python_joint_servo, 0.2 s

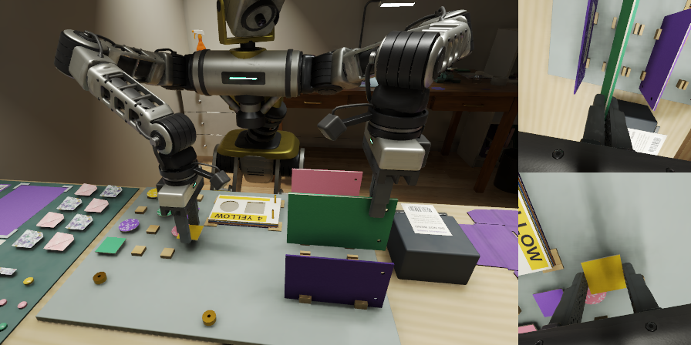R joints 109 15 -119 89 110 -67 -27, 458 -47 48, 0 0 -100, 100 4 0, 43. L joints 120 44 -117 79 -68 89 -58, 512 290 177, 0 0 -100, -100 -4 0, 3. Torso joints 328. Base. Camera 896 184 445, -85 -16 -49, -17 98 -2
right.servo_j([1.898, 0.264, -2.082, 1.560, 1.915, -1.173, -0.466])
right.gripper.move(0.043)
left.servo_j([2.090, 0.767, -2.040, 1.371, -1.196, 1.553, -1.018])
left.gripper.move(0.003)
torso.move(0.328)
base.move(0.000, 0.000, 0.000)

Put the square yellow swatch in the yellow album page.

right.servo_j([1.920, 0.197, -2.069, 1.650, 1.911, -1.141, -0.320])
right.gripper.move(0.035)
left.servo_j([2.126, 0.751, -2.027, 1.334, -1.174, 1.610, -1.033])
left.gripper.move(0.000)
